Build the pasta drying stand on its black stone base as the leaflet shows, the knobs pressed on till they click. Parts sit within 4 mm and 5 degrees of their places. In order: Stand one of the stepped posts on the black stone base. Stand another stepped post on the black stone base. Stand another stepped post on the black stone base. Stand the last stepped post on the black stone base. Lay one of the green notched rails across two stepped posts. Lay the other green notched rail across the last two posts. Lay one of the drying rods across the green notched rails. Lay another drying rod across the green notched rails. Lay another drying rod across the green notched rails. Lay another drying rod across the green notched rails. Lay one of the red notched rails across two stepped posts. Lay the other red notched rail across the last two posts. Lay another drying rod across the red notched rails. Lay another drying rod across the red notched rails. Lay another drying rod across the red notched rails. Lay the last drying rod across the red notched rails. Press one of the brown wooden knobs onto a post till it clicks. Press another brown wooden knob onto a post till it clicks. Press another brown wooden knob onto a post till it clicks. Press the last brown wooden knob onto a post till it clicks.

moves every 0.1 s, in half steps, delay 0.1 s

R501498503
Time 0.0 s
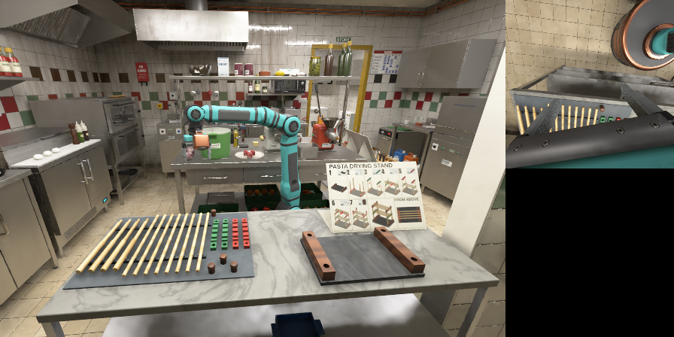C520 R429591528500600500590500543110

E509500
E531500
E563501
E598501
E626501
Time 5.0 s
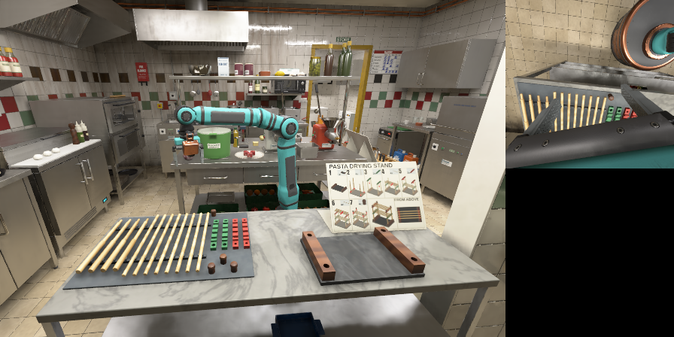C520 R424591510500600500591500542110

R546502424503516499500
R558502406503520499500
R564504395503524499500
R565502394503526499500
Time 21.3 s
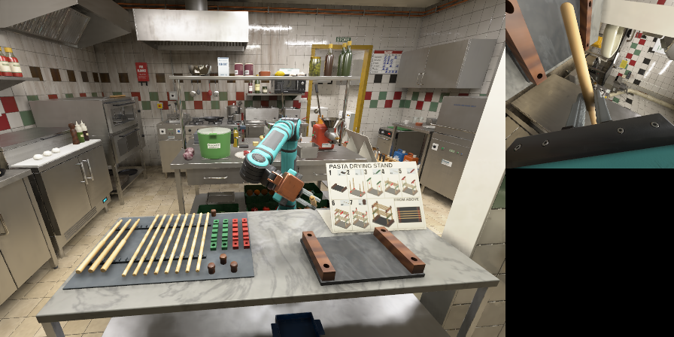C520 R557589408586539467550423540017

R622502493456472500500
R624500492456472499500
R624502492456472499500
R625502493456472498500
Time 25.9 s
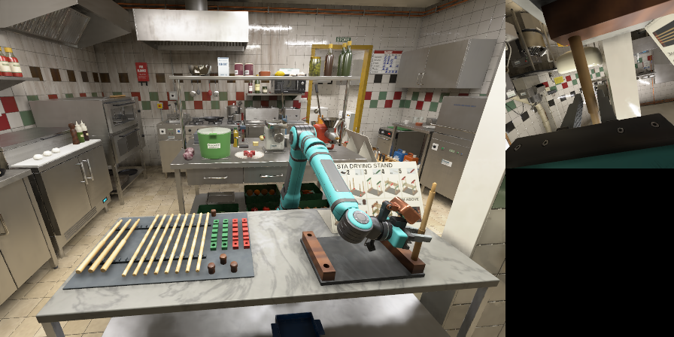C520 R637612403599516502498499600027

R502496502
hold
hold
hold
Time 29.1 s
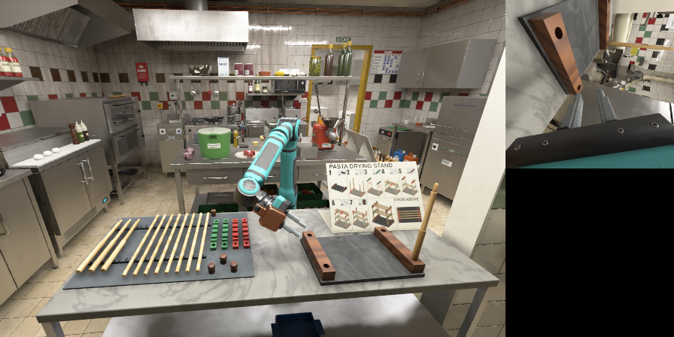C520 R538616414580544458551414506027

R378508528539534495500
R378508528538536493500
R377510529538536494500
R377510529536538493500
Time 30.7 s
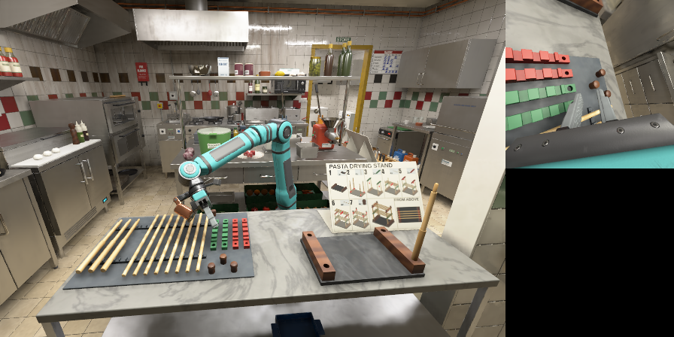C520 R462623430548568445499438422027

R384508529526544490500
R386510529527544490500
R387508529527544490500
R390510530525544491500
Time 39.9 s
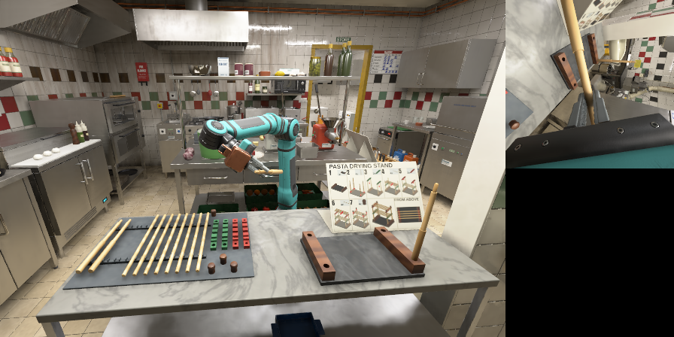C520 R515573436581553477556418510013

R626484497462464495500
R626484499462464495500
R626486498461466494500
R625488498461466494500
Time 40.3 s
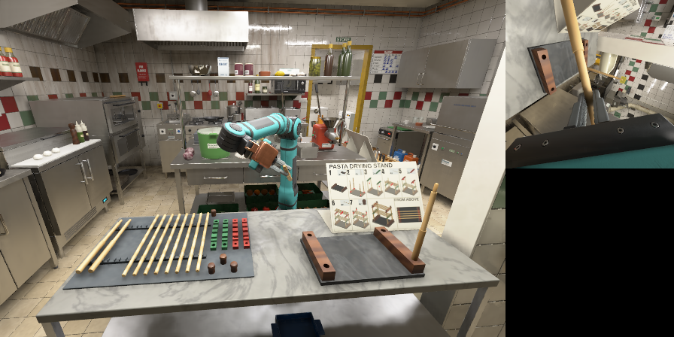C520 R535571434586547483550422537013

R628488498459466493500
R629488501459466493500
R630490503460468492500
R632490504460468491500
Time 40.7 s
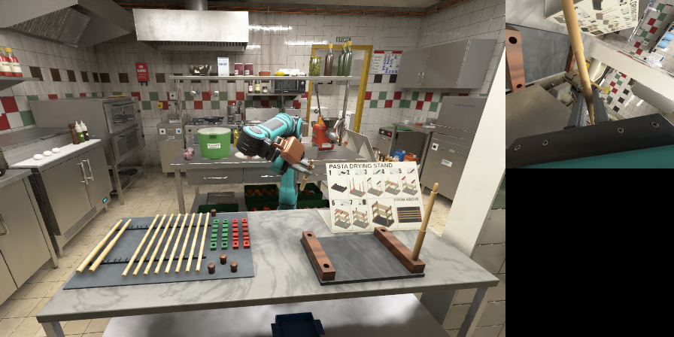C520 R554570434590541490539431561013

R632492504460468491500
R631492505459468489500
R632494507459470489500
R634494511459470490500
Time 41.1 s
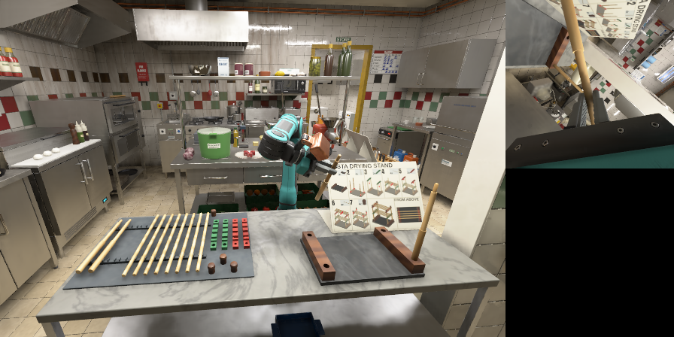C520 R575569434593536497523445580013

R636498514458470490500
R638500517457468490500
R638502520458468490500
R639504523459466490500
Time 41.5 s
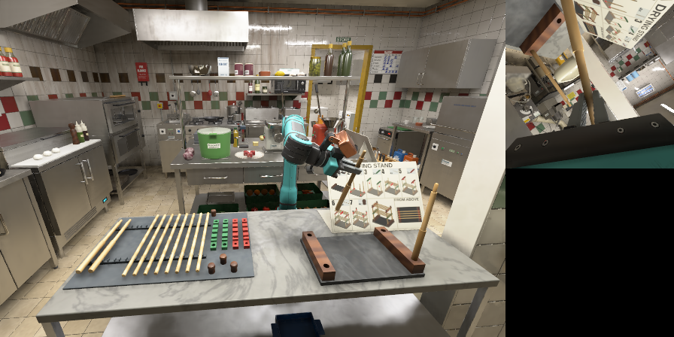C520 R595569436595531506506464593013

R641506528462466490500
R642508531462466490500
R638510536465466488500
R629512536467468489500
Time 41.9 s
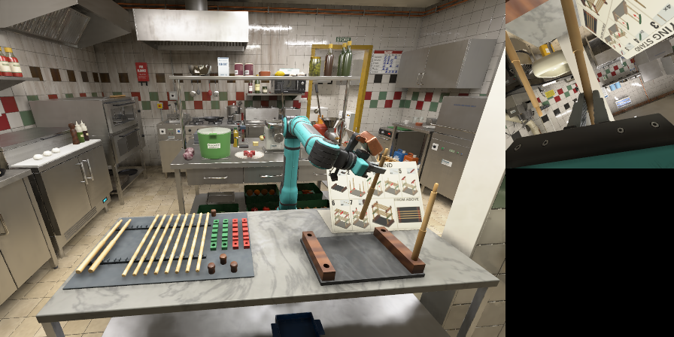C520 R620570440594528518485487598013

R605510530475474490500
R575508523481480494500
R544504515
hold
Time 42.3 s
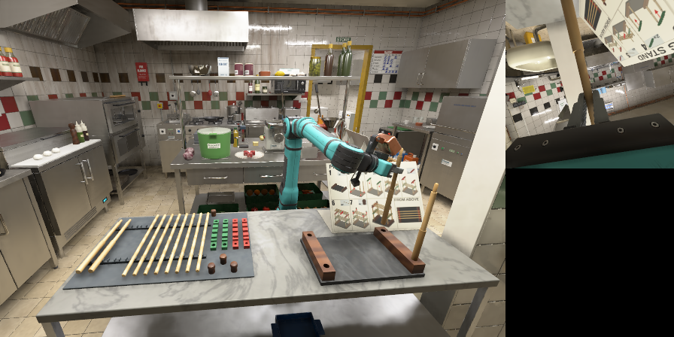C520 R634572444593527526473499596013

hold
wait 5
R497498503
hold
hold
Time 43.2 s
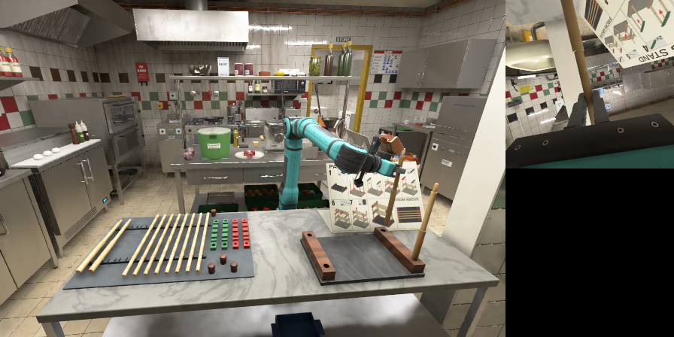C520 R635572444592527527472500596013

R499498502
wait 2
R494506500
R488514497
R487522496
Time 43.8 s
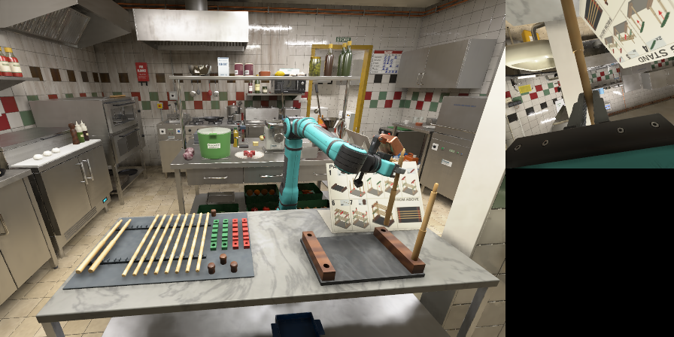C520 R634573444592527527472500596013

R488526497
R494526500
R498524501
R499520502
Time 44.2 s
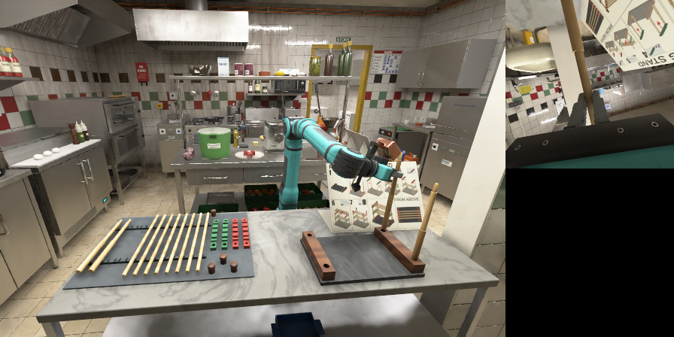C520 R633577443592527527472500596013

R499520502
R499524502
R499530502
R499536502500500500500
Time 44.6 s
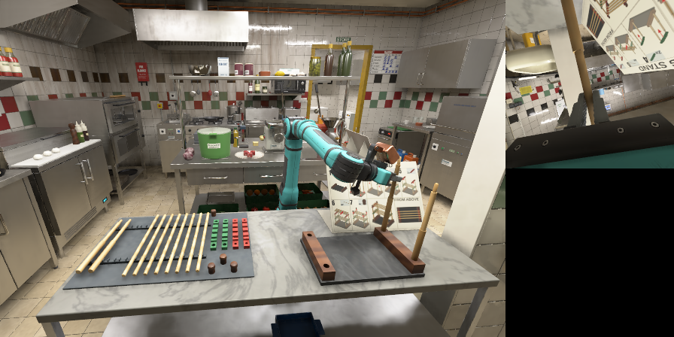C520 R632581443593527527472500596013

R501538502
R501534502
R501526502
R499516502
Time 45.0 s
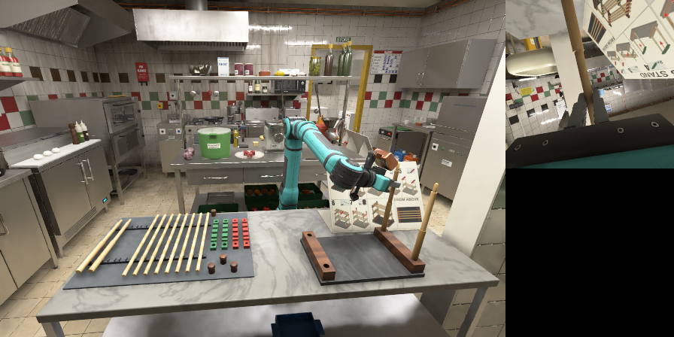C520 R633587443593527527472500596013

hold
hold
hold
R501504502502500501514
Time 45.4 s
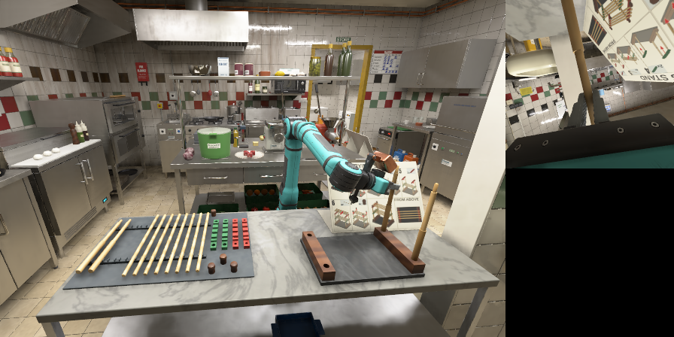C520 R632588443593526527472500596013

hold
R501500502500500500500
hold
R499496502
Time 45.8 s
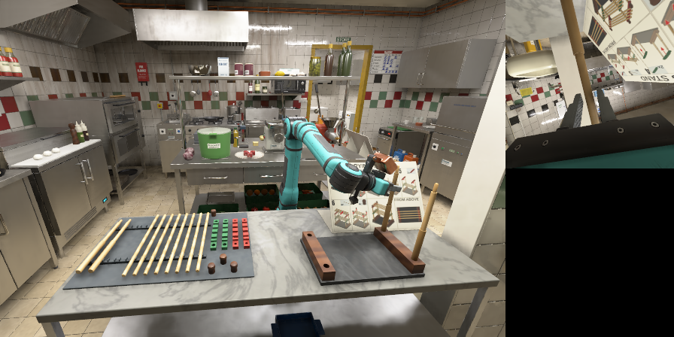C520 R633588443593526527472499596027

hold
hold
hold
hold
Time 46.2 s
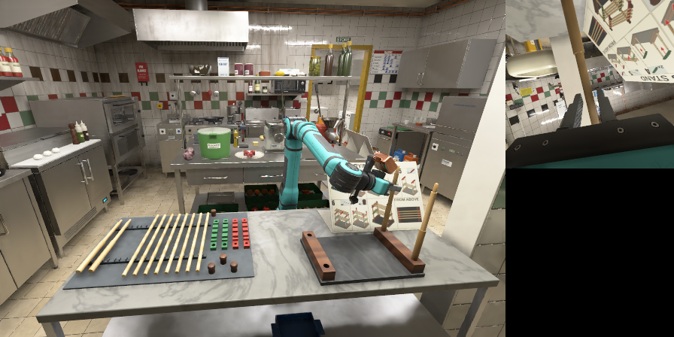C520 R633588443593526527472500596027

R486498498
R471498494
R440498485503504503500
R417500478509510505500
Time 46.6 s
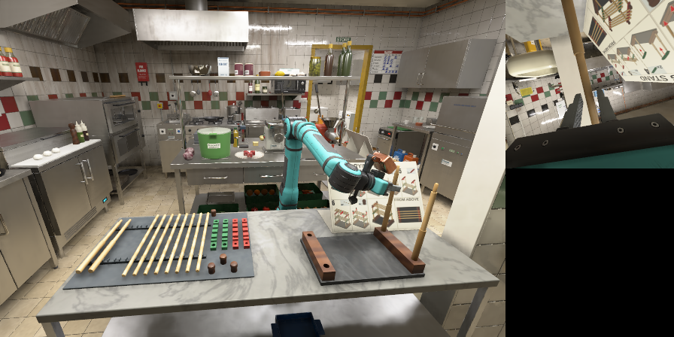C520 R630588442593526527472500596027

R405502477521518508500
R402504477528524512500
R406506481536528513500
R410508483538532514500
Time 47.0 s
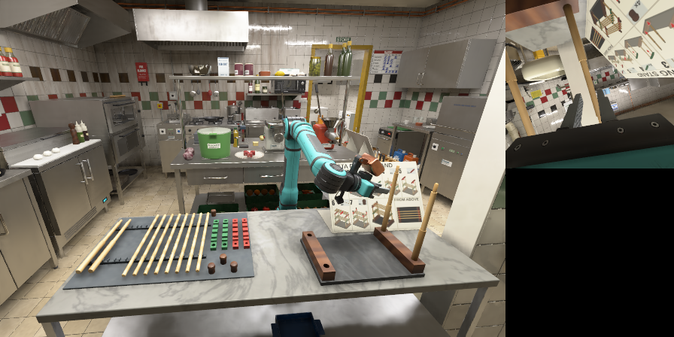C520 R616589438594528521481489598027

R411508485540532513500
R413510487539532513500
R413510487539532513500
R412512489540532513500
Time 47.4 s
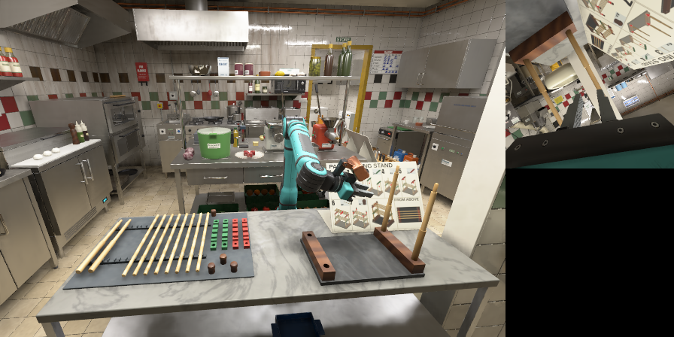C520 R604590436594530513497470595027

R410512489540532511500
R409514492541532511500
R406514491542532511500
R406516494541532511500
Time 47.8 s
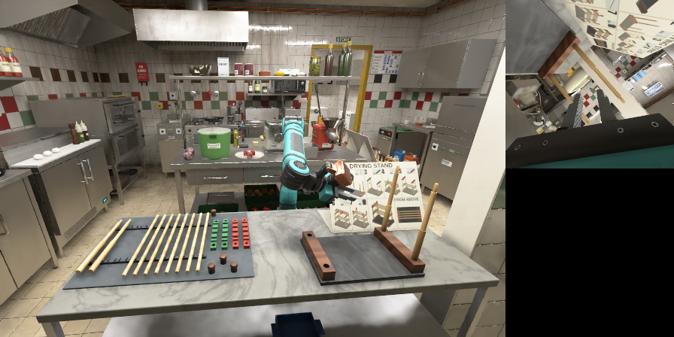C520 R590593434594534503515450585027

R404516494542532511500
R403516496540532509500
R402516496540532509500
R401518495539532508500
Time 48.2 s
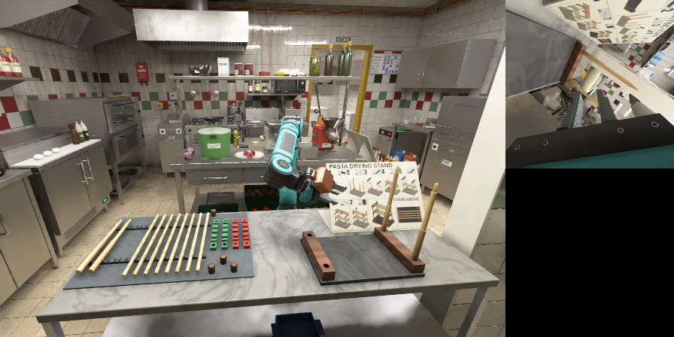C520 R573596432592540495533432566027

R400518496540534510500
R398520498540534510500
R396520498539534507500
R395520499540534506500
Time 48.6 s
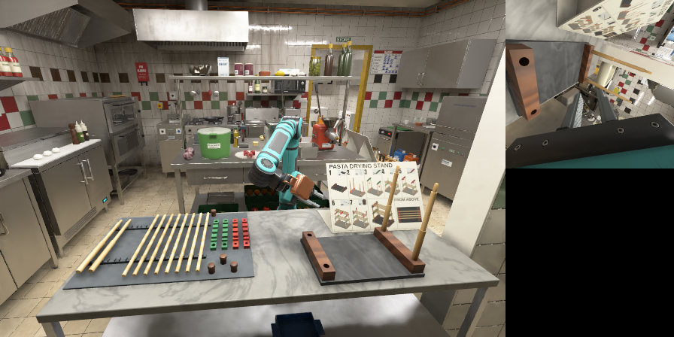C520 R557599431588546488546422543027

R395520498539536506500
R395518499539536507500
R396518501538536506500
R394518500537536505500
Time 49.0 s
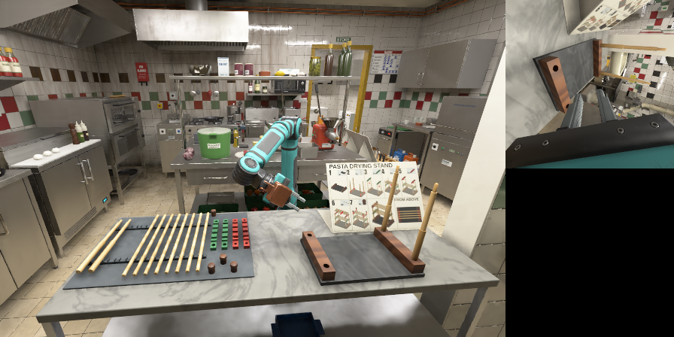C520 R540602431584551482554417516027

R393522500536538504500
R394522499536538504500
R392522500536538505500
R393520500535538503500
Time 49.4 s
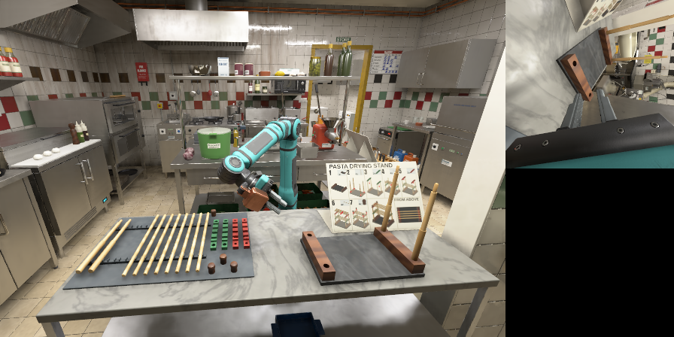C520 R526605430579556477556418492027

R392520500534540503500
R391520502533540502500
R390520501533542503500
R390520501533542502500
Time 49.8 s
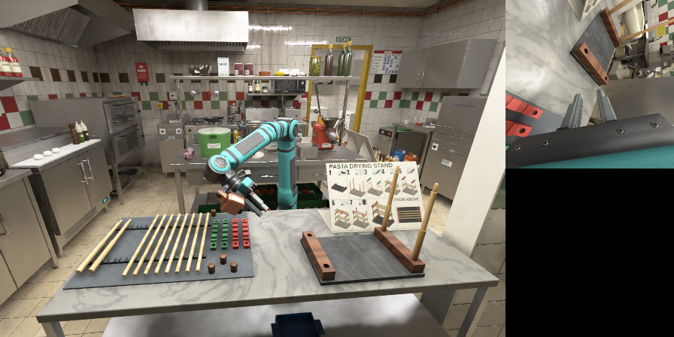C520 R509609430573562472552422465027

R392520500531542500500
R391520501531542500500
R391520502530542499500
R390520503530544499500
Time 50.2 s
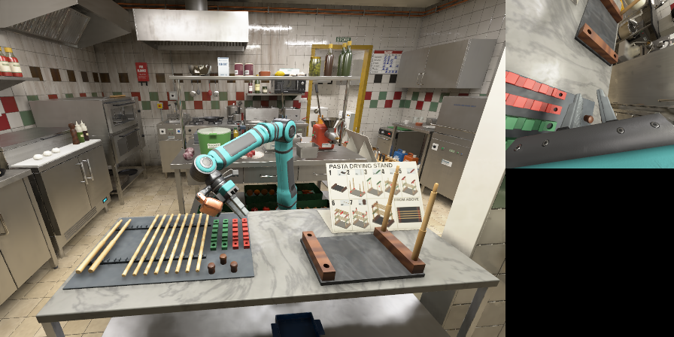C520 R490613430565568467540432439027

R391520502529544499500
R390520501530546499500
R392520501529546499500
R391520500528546499500
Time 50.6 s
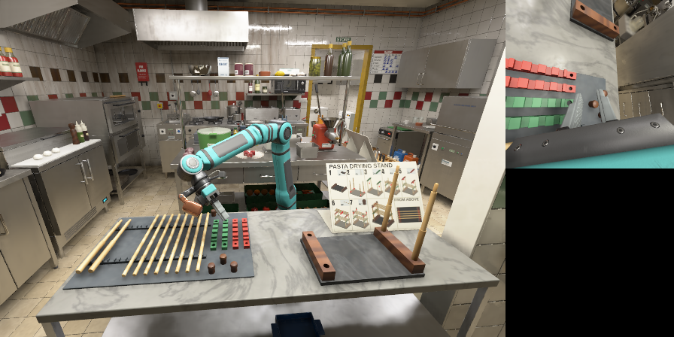C520 R472616430558573464522443421027

R392520502525546498500
R392518501525546498500
R393518503525546497500
R392518502524546497500
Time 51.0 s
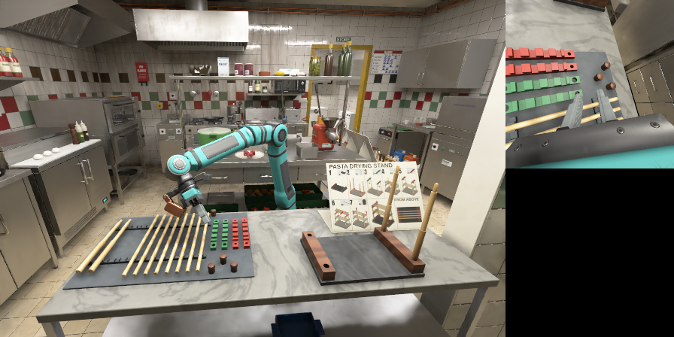C520 R456620429550578461501455411027

R392520503524546497500
R394518501524546498500
R395518502524548496500
R396516502522548497500
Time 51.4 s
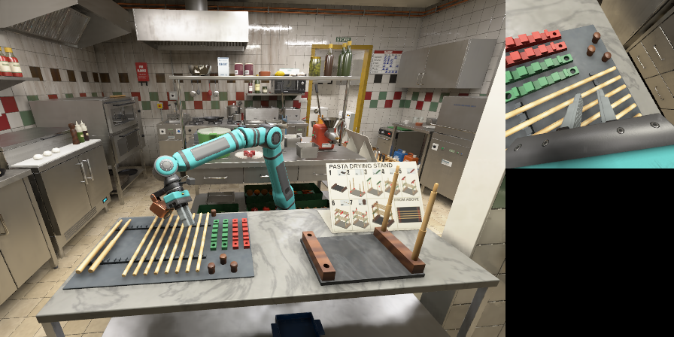C520 R439623429541582460477467408027

R397516502522548496500
R397514502522548496500
R398514500523548497500
R399514499521548498500
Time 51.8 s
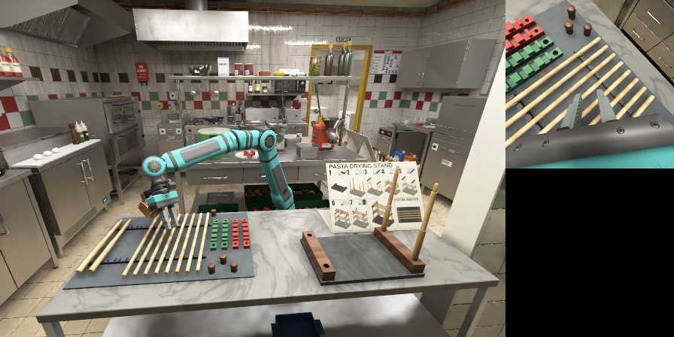C520 R423626429533586461454479414027

R399516501522548499500
R400514502521548498500
R403514501522548499500
R403512501520548499500
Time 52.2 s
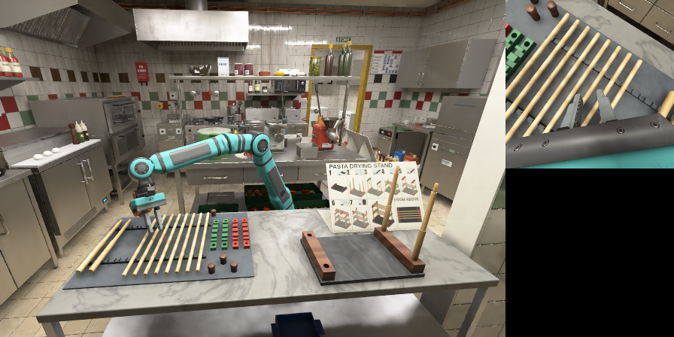C520 R409628429526590464435488425027

R404512502521548499500
R404512502521548500500
R405512501520550501500
R407512501520550502500
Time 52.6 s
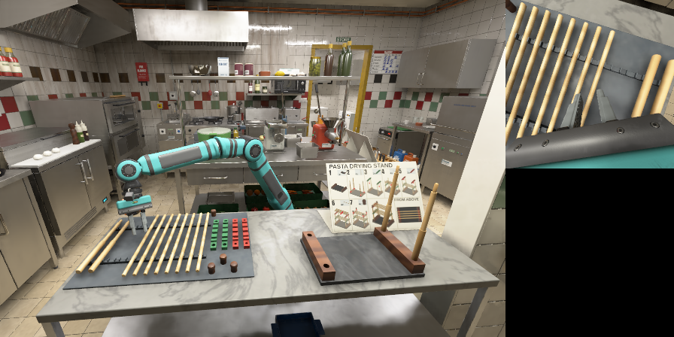C520 R392631429517594469416497446027

R408510501520550502500
R408510500519548503500
R412510502518546503500
R419508501515544505500
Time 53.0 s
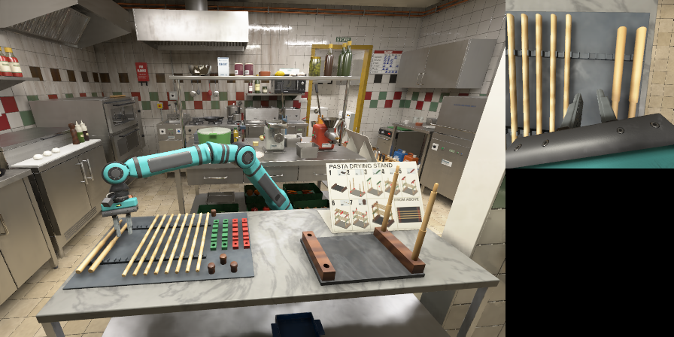C520 R379633429510596475406501467027

R435506502513536506500
R452502502509526504500
R473500502506516503500
hold
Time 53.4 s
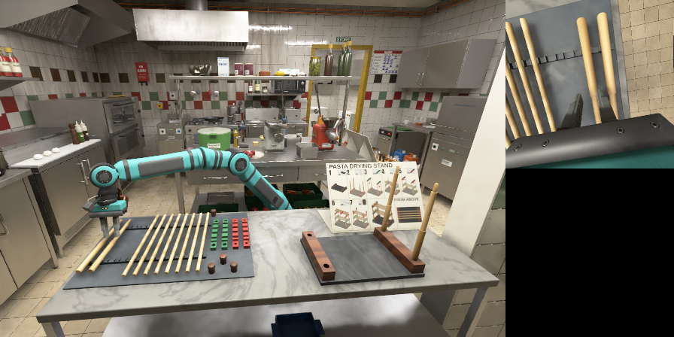C520 R367634429502598482401500488027

hold
R500496502
hold
hold
R502506502
